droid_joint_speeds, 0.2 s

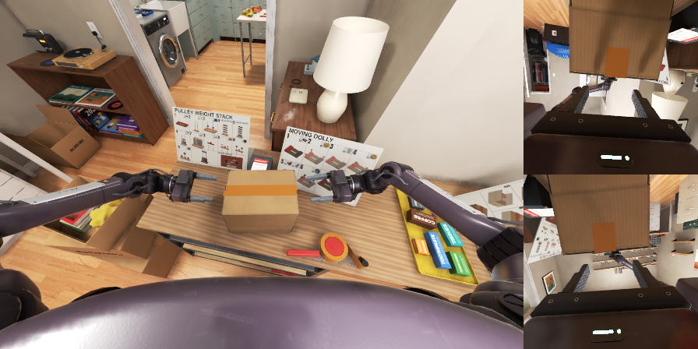R joints 36 57 -56 77 -56 55 12, 461 -183 246, 0 98 -20, -100 0 0, 80. L joints 63 64 -103 84 -8 63 45, 460 184 246, 0 -98 -21, 100 0 -1, 79. Torso joints 845. Base. Head 0 54. Camera 128 0 796, 58 0 -81, 0 -100 0

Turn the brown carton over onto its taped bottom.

[0.05, -0.04, -0.11, -0.10, 0.02, 0.04, -0.06, 0.27, -0.05, -0.05, -0.02, -0.07, 0.06, 0.01, -0.01, 0.28, -0.088, 0.000, 0.000, 0.00, 0.00, 0.00]
